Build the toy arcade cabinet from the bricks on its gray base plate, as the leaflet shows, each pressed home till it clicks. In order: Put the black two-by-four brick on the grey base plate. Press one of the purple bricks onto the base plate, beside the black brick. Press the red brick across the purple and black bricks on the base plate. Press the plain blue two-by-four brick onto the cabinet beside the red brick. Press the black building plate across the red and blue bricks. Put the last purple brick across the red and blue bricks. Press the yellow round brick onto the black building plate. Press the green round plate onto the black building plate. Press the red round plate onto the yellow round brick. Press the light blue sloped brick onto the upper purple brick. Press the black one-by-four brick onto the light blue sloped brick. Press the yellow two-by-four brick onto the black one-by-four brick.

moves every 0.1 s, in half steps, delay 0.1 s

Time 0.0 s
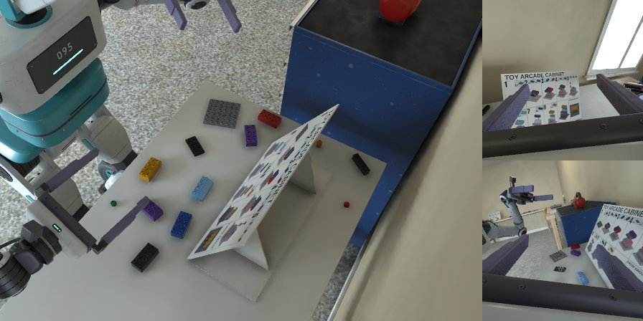C555 R447697377560507579573537442128e350733351 L490670457538513408415464460128e474722562

hold
R500496500 L500496500
R500482500e500482500 L500482500e500482500
R500466500e499466501 L500466500e499466501
R499456501e500456500 L500454500e500456500
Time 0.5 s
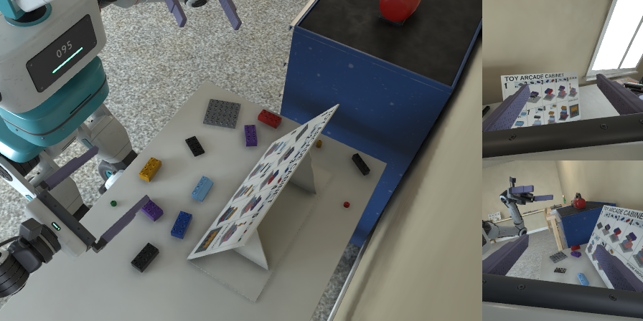C555 R447694377560507580573537442128e350732351 L490667457538513408416464460128e474720562

R500450500e503454497 L500450500e504448499
R500452500e503454497 L500452500e503450500
R500456500e500456500 L500456500e500456500
R500456500e500456500 L500456500e500458500
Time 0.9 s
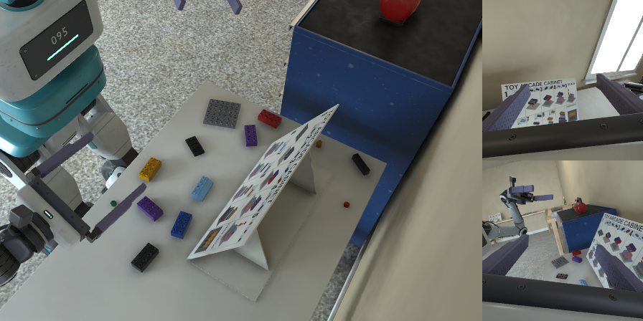C555 R447684377560507580573537442128e350722351 L490656457538513408416464460128e475709562

R500458500e500458500 L500458500e500460500
R500470500e497464503 L500468500e494470500
R500484500e496478504 L500484500e493486501
R500496500
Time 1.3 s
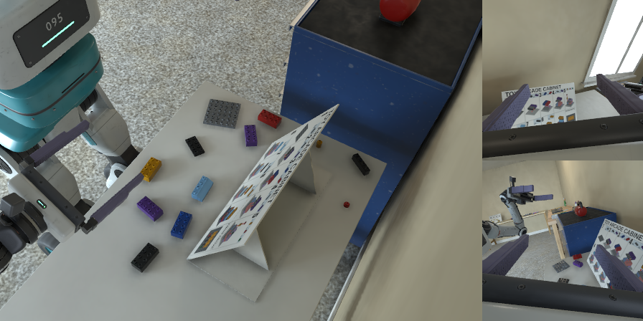C555 R447676377560507580573537442128e350712351 L490648457538513408415464460128e474701562

hold
hold
hold
L500504473501502499460
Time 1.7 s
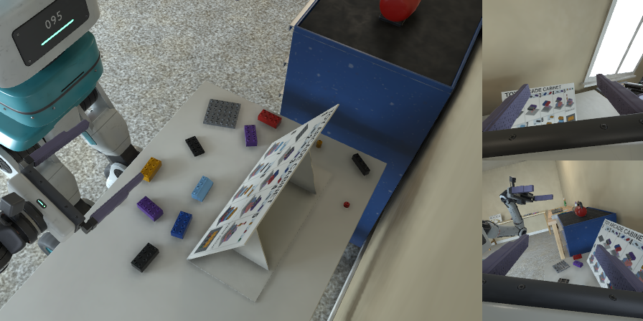C555 R447676377560507580573537442128e350712351 L490648457538513408415464460128e474700562

L498512445504506499460
L486532426507512499460
L472554420510518499500
L463566419511522498460
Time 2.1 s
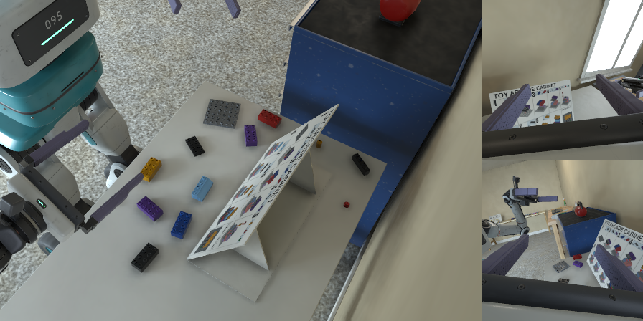C555 R447676377560507579573537442128e350712351 L488653444532516407413466464114e478698557

L462572424513524496460
L463576428513524496467
L463578428513524496500
L463580431516524496500
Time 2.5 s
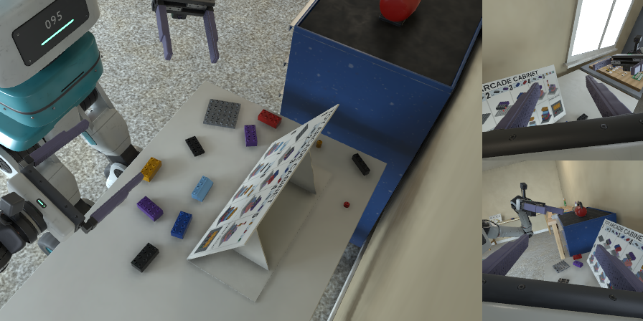C555 R447676377560507579573537442128e350712351 L480670427515525404407472478080e480704546

L464582432517526495500
L464582435516526493500
L465580437516526493500
L467582435517526492500
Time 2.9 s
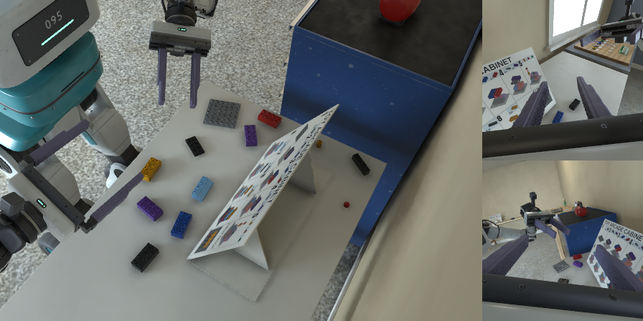C555 R447676377560507579573537442128e350712351 L472688412498536407403478493055e481710534

L467584435519526491500
L467584438519526491500
L471582440517526489500
L472584438519528488500
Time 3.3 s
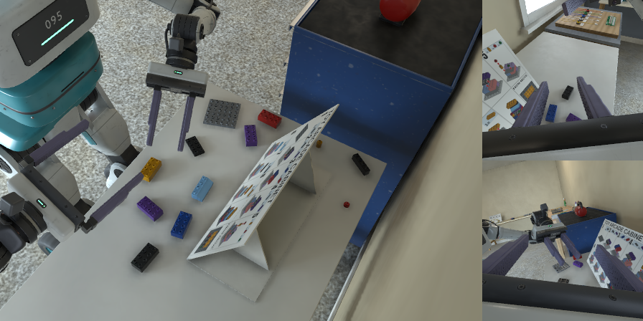C555 R447676377560507579573537442128e350712351 L465707397482550415402484511055e481711521

L472584438519528488500
L472584438517526486500
L475584438519526485500
L478582438518526484500
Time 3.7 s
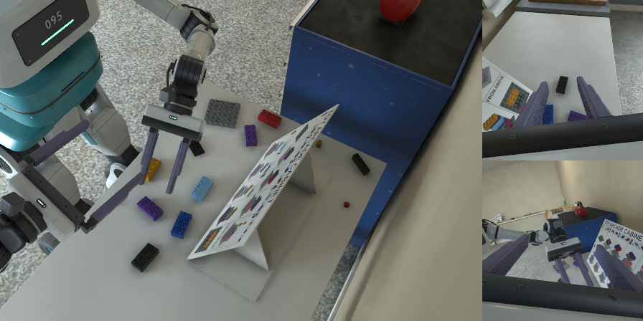C555 R447676377560507579573537442128e350712351 L459726383471563428405491530055e480710504

L478582438518526484500
L478582438519526482500
L480580437518524481500
L479570440512520483500
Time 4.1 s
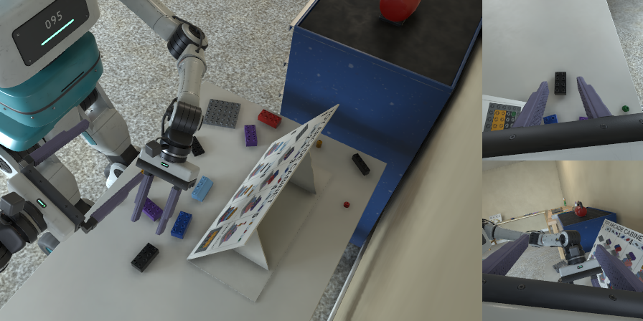C555 R447676377560507579573537442128e350712351 L454744369466576445413496549055e473705483

L482556448508516488500
L488538470504508493500
L496522490
L503510500
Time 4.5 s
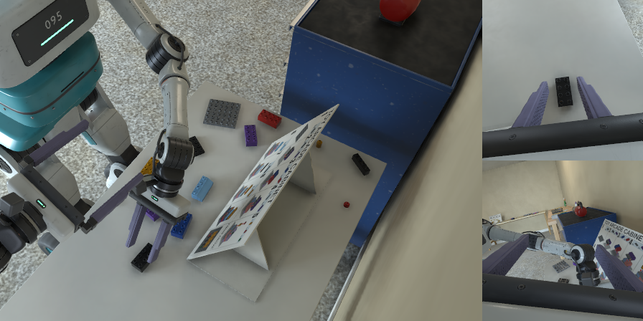C555 R447676377560507580573537442128e350712351 L450755361466582453418499558055e462700467

hold
hold
hold
L500522500
L500542500
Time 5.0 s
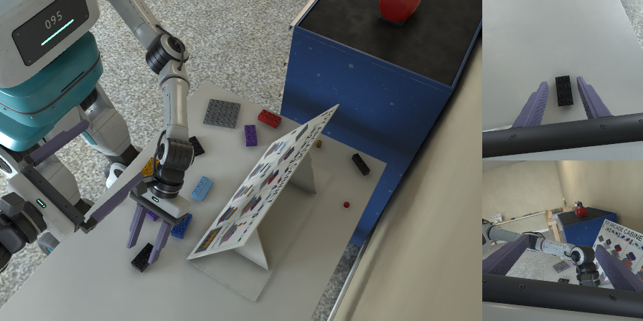C555 R447676377560507580573537442128e350712351 L450756361467582453418500557055e462701467

L500538500
L500522500
L499510499
L500504500
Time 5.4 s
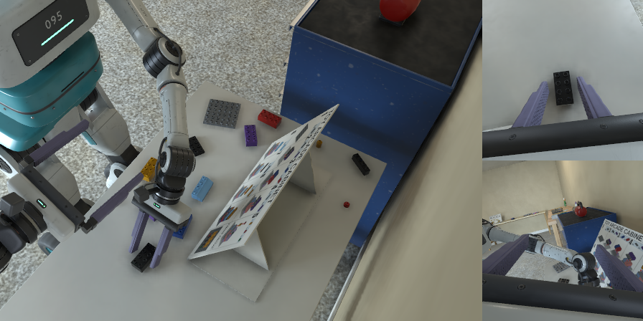C555 R447676377560507580573537442128e350712351 L450763361467582453418500557055e460703466

hold
L500500500501500499460
L500500500501500499460
L500500500500500500460
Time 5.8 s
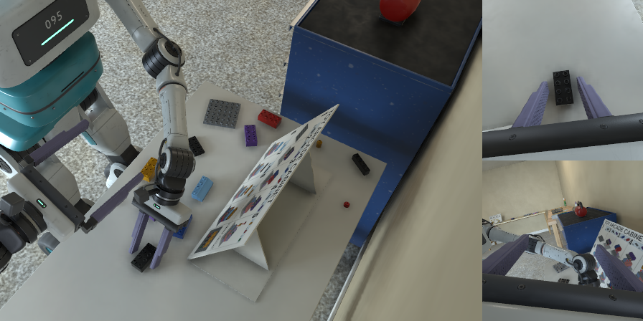C555 R447676377560507580573537442128e350712351 L450764361467582453418500557055e460703466

L500500500500500500460
L500500500500500500469
hold
L500498500
L500492500
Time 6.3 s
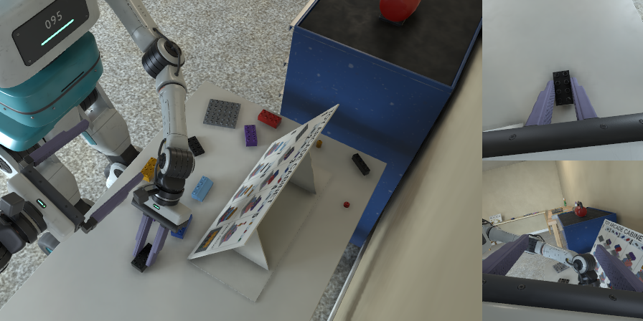C555 R447676377560507580573537442128e350712351 L450764361467582453418500557031e460703466

L500482500
L500468500
L500460500
L500472500
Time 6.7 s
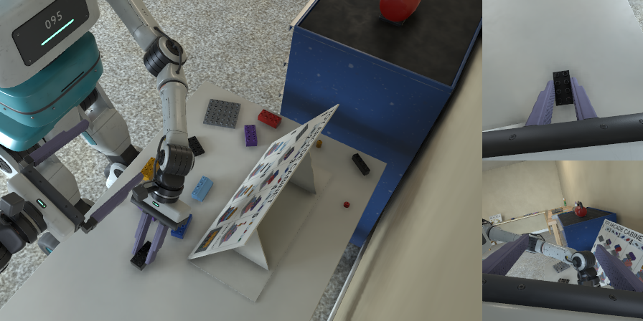C555 R447676377560507580573537442128e350712351 L450760361467582453418500557031e461702466

hold
L500500500
hold
L501498504
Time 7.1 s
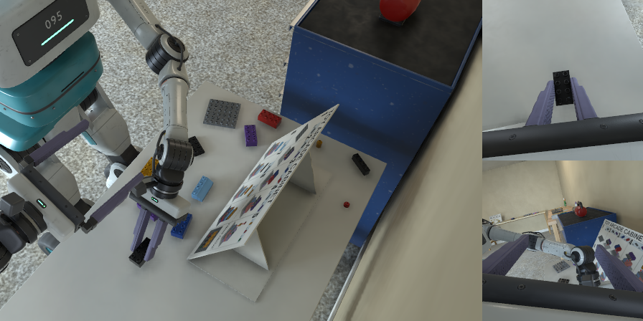C555 R447676377560507580573537442128e350712351 L450756361467582453418500557031e462700467

L508488523500498500500
L517480547500494500500e539524554
L527480573500492500500
L532482590500492500500
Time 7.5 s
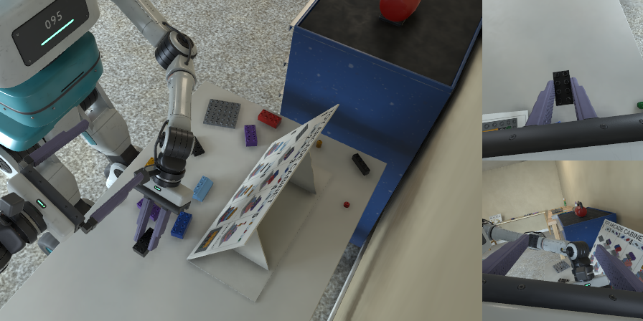C555 R447676377560507580573537442128e350712351 L453753368469582452416500554031e467703473

L533488600501492501500
L535492602501490501500
L536494600501490501500
L535496602501490501500
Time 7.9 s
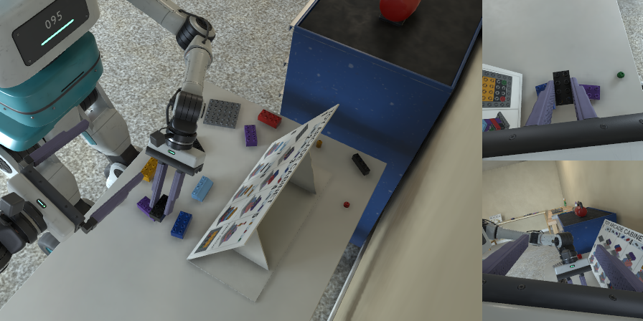C555 R447676377560507580573537442128e350712351 L461751390474582449412501547031e478708495

L533496600501490501500
L535498599501490501500
L536498600501490501500
L536500600501490501500
